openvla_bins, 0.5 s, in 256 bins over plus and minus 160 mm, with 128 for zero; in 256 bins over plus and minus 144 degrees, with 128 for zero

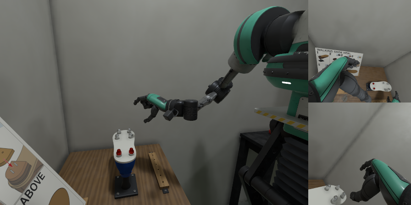R -57 40 648, -64 51 57, -51 -84 18, 51, tips 15 2 124, 15 92 125, 6 44 74, -10 40 66, -21 39 59. L -34 -203 186, -15 48 86, 86 -37 35, 96, tips 15 12 123, 21 -106 124, 4 -106 125, -13 -107 122, -28 -104 102. Base. Camera 494, 2 -97 -24

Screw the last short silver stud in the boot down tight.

done
